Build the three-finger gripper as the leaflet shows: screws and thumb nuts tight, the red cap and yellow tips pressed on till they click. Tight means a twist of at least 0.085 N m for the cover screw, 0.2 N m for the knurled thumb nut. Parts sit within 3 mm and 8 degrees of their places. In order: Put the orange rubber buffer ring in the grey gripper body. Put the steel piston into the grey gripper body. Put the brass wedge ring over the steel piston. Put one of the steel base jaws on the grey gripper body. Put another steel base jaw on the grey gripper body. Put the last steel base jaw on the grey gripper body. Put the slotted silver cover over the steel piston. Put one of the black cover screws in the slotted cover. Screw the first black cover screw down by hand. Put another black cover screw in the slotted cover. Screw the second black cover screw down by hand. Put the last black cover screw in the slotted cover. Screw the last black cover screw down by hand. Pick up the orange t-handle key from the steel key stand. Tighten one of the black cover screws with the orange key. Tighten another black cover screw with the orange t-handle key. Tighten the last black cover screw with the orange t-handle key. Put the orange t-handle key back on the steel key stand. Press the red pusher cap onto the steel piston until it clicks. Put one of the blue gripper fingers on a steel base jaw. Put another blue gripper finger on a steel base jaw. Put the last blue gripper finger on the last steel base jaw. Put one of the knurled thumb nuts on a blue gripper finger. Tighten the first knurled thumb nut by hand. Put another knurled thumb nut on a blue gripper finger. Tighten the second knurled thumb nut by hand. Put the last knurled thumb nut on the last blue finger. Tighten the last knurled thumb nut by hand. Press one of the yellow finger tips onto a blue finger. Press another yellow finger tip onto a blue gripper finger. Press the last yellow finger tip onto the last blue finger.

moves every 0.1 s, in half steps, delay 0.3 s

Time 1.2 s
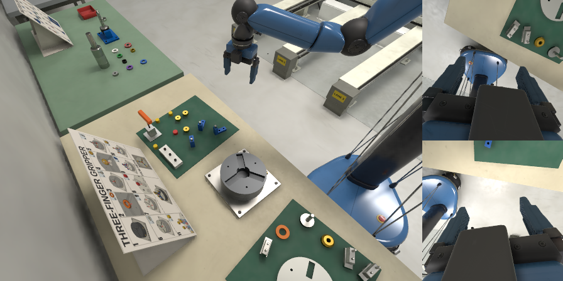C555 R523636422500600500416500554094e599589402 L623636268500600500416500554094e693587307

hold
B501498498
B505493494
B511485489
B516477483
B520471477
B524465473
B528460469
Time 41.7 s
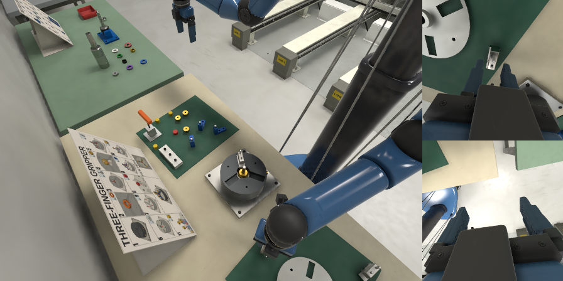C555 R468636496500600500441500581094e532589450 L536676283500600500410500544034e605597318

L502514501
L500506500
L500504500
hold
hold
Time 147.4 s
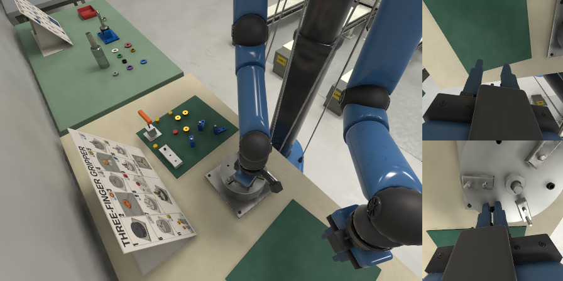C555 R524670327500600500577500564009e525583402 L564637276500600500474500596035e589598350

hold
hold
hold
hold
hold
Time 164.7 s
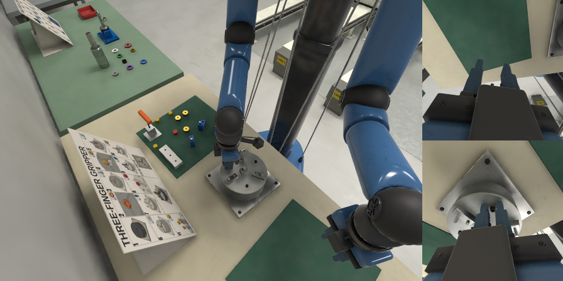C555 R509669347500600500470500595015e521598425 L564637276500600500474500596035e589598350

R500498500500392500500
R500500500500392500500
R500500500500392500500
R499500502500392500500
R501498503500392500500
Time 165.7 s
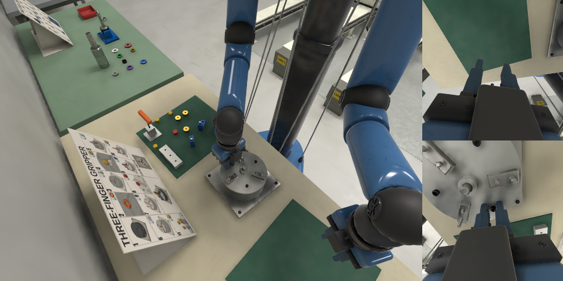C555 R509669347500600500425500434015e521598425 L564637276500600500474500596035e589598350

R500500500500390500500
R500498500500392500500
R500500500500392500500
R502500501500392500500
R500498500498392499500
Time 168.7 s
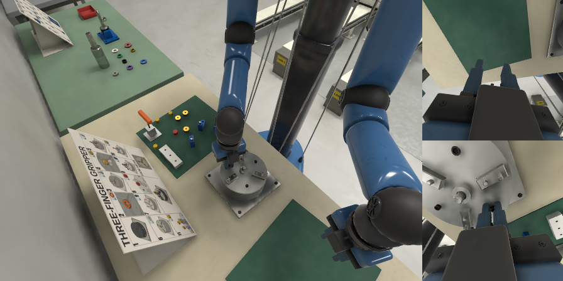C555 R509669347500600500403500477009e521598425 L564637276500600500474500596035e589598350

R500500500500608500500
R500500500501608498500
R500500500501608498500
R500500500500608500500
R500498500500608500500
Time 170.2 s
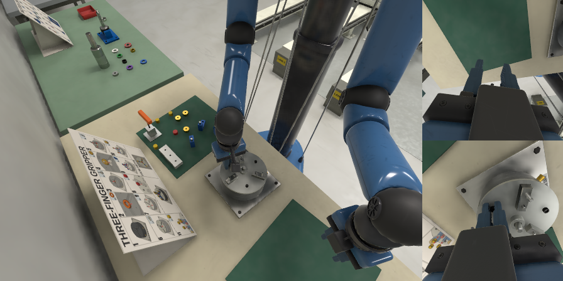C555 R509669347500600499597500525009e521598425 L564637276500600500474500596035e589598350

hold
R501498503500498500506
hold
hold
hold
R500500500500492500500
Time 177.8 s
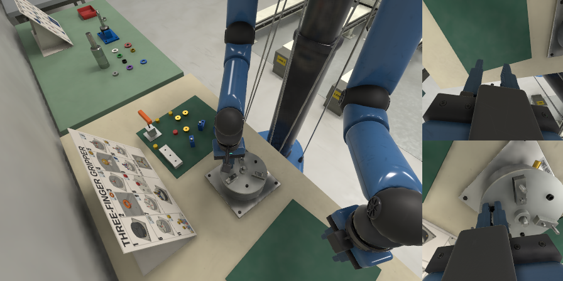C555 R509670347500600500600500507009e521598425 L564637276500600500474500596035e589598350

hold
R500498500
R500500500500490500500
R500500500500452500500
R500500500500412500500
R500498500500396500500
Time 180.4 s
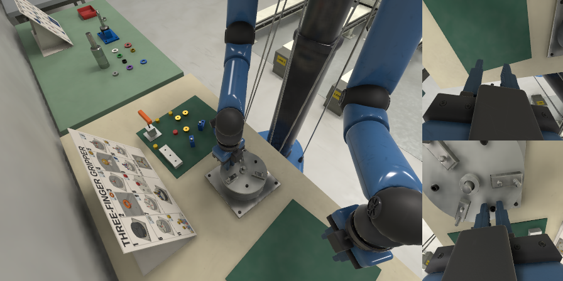C555 R509669347500600500432500427015e521598425 L564637276500600500474500596035e589598350

R502500501499392502500
R500498500497390501500
R499498502500390500500
R499500502500392500500
R500500500500400500500
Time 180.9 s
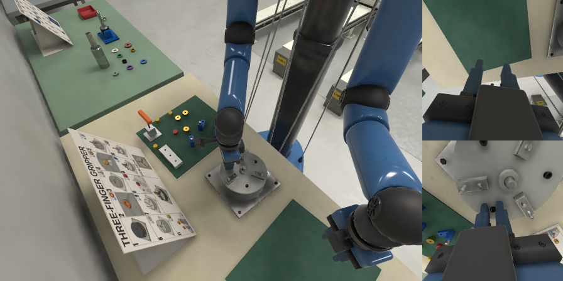C555 R509670347500600500539500408015e521598425 L564637276500600500474500596035e589598350

R500500500500438500500
hold
hold
R500500500500500500493
hold
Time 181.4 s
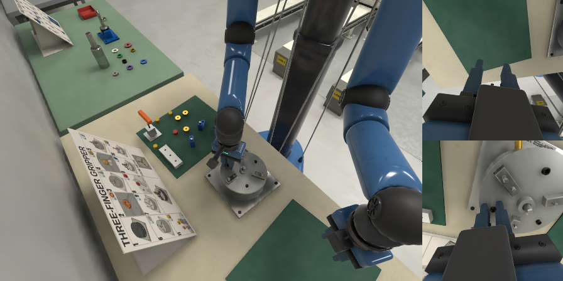C555 R509670347500600500593500463015e521598425 L564637276500600500474500596035e589598350

R500500500
hold
R500500500500508500500
R500500500500546500500
R500500500500588500497
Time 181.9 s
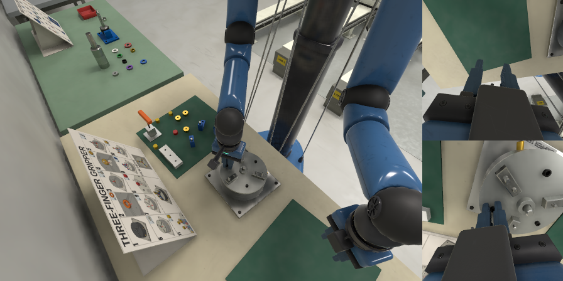C555 R509670347500600500593500464009e521598425 L564637276500600500474500596035e589598350

R500500500500604500500
R500500500500608500500
R500500500500608500500
R500500500500608500500
R500500500500608500500
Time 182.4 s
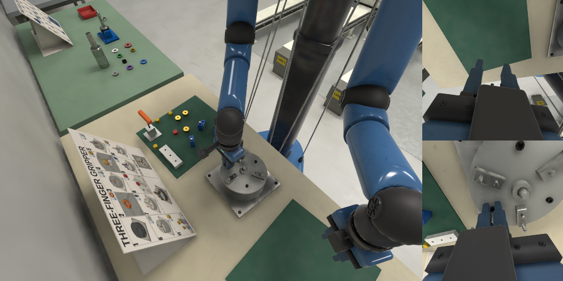C555 R509670347500600500542500409009e521598425 L564637276500600500474500596035e589598350

R499500502500608500500
R499500502500608500500
R499500502500608500500
R499500502500610500500
R499500502501608498500
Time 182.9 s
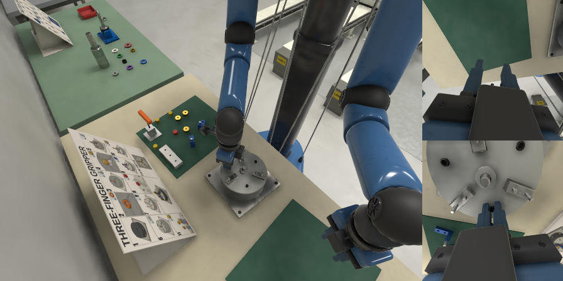C555 R509670347500600500443500418009e521598425 L564637276500600500474500596035e589598350

R501500503501608498500
R501500503502608501500
R501500503502608501500
R501500503501608498500
R501500503501608498500
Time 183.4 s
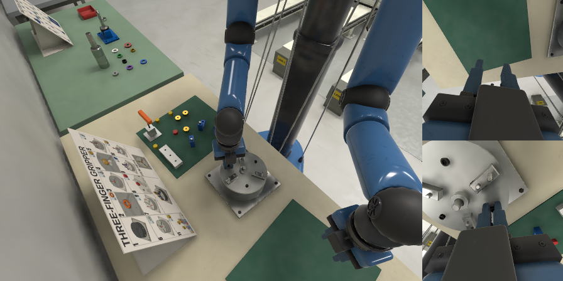C555 R509670347500600500400500508009e521598425 L564637276500600500474500596035e589598350

R501500503500608500500
R501500503500608500500
R501500503501608498500
R501500503501610498500
R502498501503608499500
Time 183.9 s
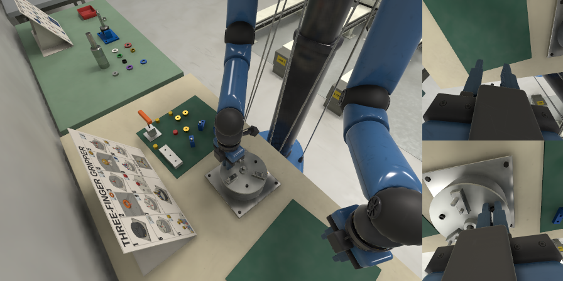C555 R509670347500600500447500585009e521598425 L564637276500600500474500596035e589598350

R502498501502608501500
R502498501500608500500
R502498501500608500500
R502498501500608500500
R502498501500608500500
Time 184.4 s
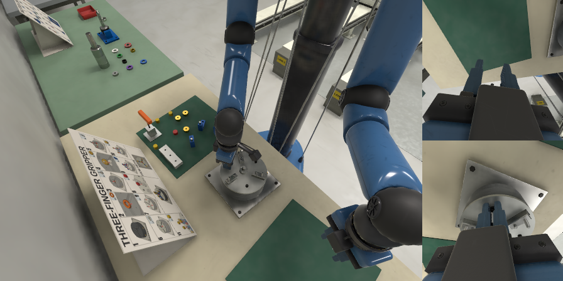C555 R509670347500600500547500588008e521598425 L564637276500600500474500596035e589598350

R502498501500602500500
R502498501500562500500
R500498500500520500500
hold
hold
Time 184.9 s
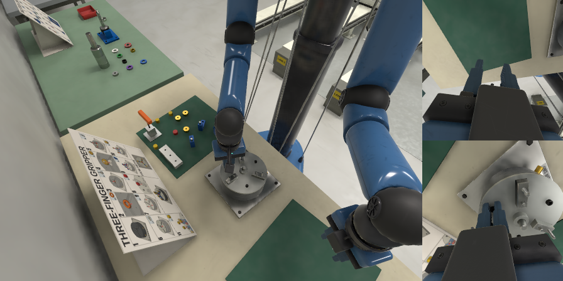C555 R509670347500600500599500511008e521598425 L564637276500600500474500596035e589598350

R502498501500500500508
hold
hold
hold
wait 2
R498500499500476500500
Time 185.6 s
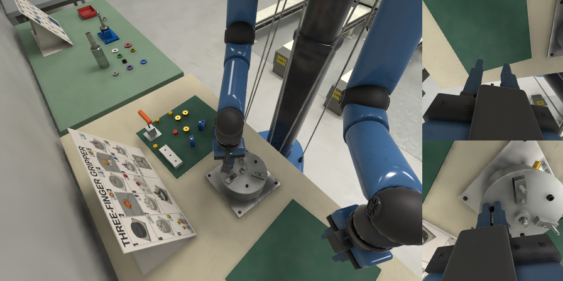C555 R509670347500600500600500507013e521598425 L564637276500600500474500596035e589598350

R498500499500434500500
R499500502500406500500
R501500503500398500500
R500486500500420500500
R500464500500462500500
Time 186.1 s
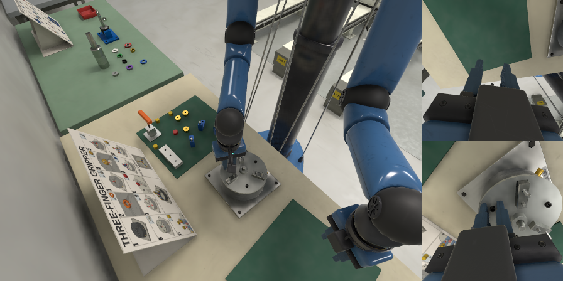C555 R509670347500600500595500531016e521598425 L564637276500600500474500596035e589598350

R497440503500490500500
R488420509500494500500
R470424519500486500500
R449448535501476498500
R435472545501468498540
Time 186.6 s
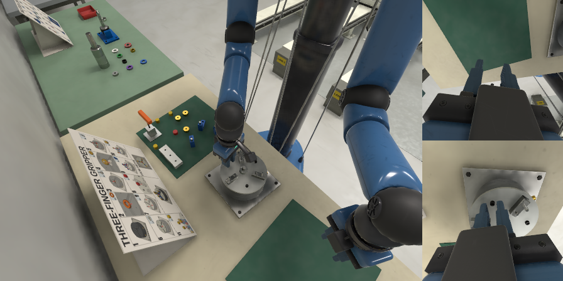C555 R509660347500600500563500577016e521599427 L564637276500600500474500596035e589598350

R428488546500464500540
R428496546502464501540
R431498545502464501540
R431498545499464502540
R431496543499466502540
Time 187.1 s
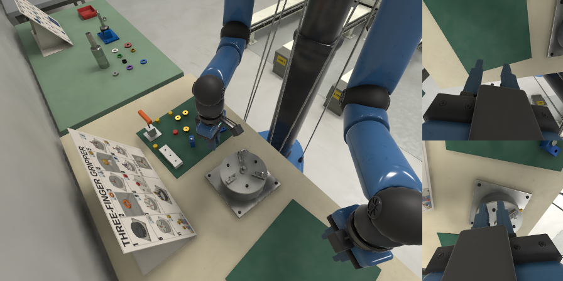C555 R495649356501600499543500590025e517601433 L564637276500600500474500596035e589598350

R431496545502464501500
R431498545502464501500
R433498546500464500500
R433496546499464502500
R431496545499466502500
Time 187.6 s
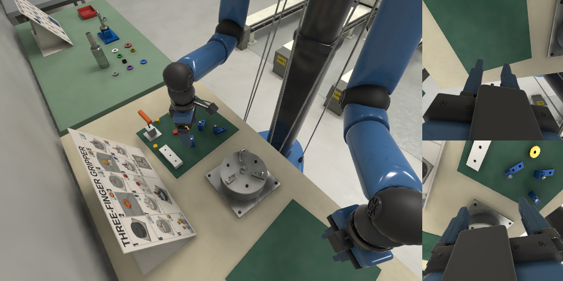C555 R474649370501600500506500600094e512602439 L564637276500600500474500596035e589598350

R431496545502464501500
R431496545502464501500
R431496543499464502500
R431496543499464502500
R431496545502466501500
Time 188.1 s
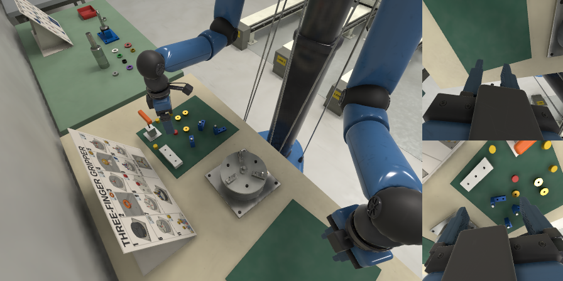C555 R454648383501600500472500596094e506601441 L564637276500600500474500596035e589598350

R433498544502466501500
R436502541499466502500
R452514532499474502500
R474528518500486500500
R491530507
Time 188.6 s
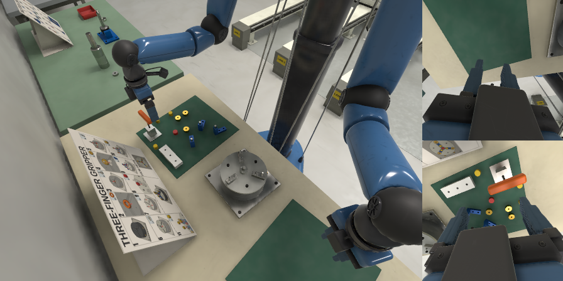C555 R437647394501600500444500583094e499600442 L564637276500600500474500596035e589598350

R497522501
R500512500
hold
hold
R500500500
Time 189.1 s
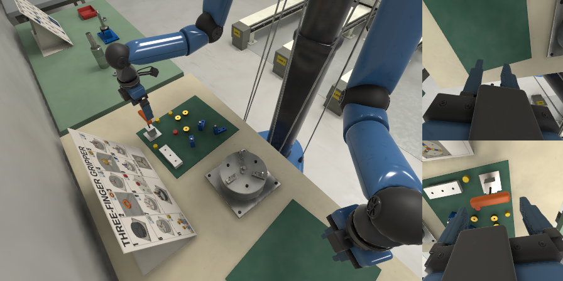C555 R430653398501600500434501575094e496599443 L564637276500600500474500596035e589598350

hold
R501508496500498500500
R501524490501496503500
R500534489501496503500
R499534496
R500526500
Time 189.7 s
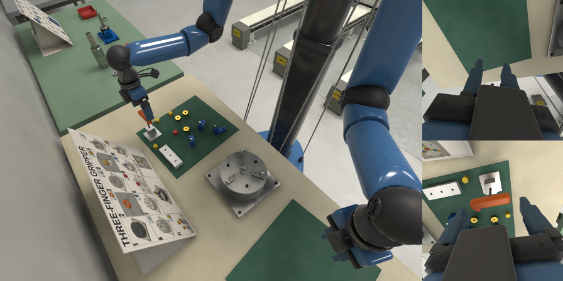C555 R430655398501600500434501575094e496599443 L564637276500600500474500596035e589598350

R500514500
R500506500
hold
R502502501
R500502500500500500475
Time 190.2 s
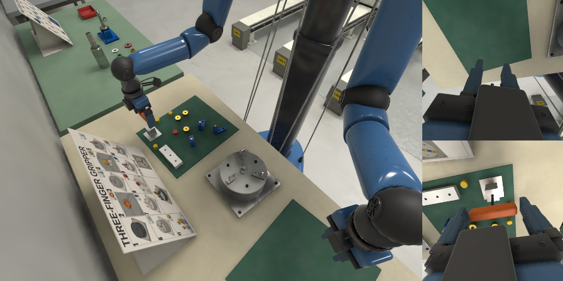C555 R430663397500600500432499574094e496598442 L564637276500600500474500596035e589598350

hold
hold
hold
hold
hold
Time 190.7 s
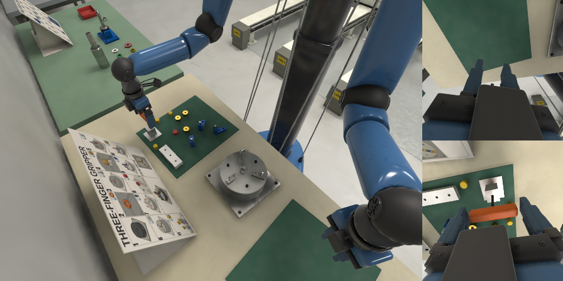C555 R430663397500600501432499574094e496598442 L564637276500600500474500596035e589598350

hold
hold
R500482500
R502466501
R502460501
R502462501
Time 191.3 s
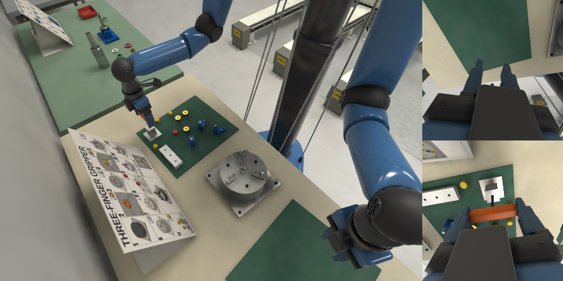C555 R430663397500600500432499574079e496598442 L564637276500600500474500596035e589598350

R499462502
R500460500
R508456496500496500500
R519454490500490500500
R540464476500480500500
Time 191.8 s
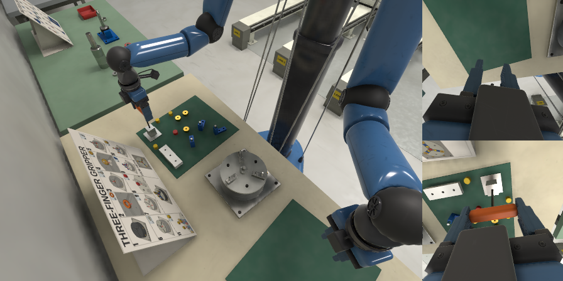C555 R430652397499600500432499574079e496598442 L564637276500600500474500596035e589598350

R560478462500470500500
R571484455500464500500
R574486454501464498500
R574488454501464498500
R572486454499464497500
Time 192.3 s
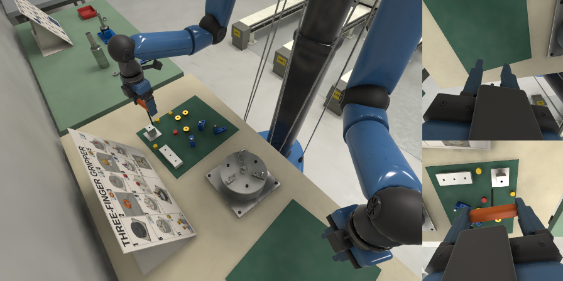C555 R438643392499600500422499563079e500600441 L564637276500600500474500596035e589598350

R571486455498464499500
R573486456500464500500
R574486454500464500500
R572486454499464497500
R572486454499464497500
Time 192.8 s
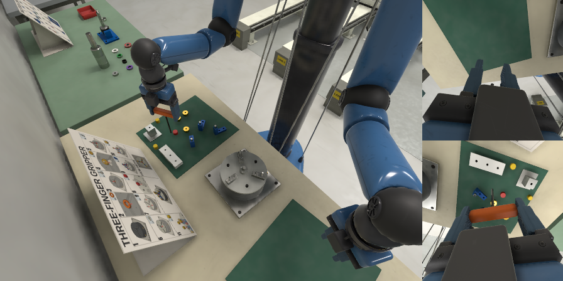C555 R459639379499600500405499532079e507601439 L564637276500600500474500596035e589598350

R573486456500464500500
R573486456500464500500
R574486454501462498500
R572486454501462498500
R571486455498464499500
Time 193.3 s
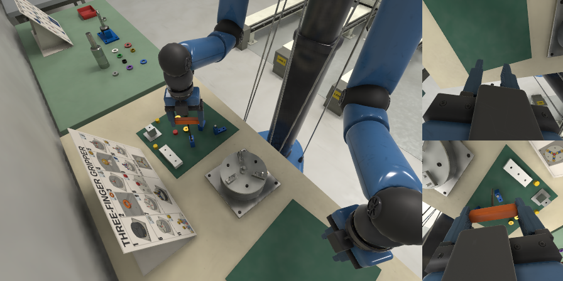C555 R479636366499600500400499497079e513601435 L564637276500600500474500596035e589598350

R573488456498464499500
R571490455500466500500
R560502464500470500500
R544516473499478497500
R524524485499488497500
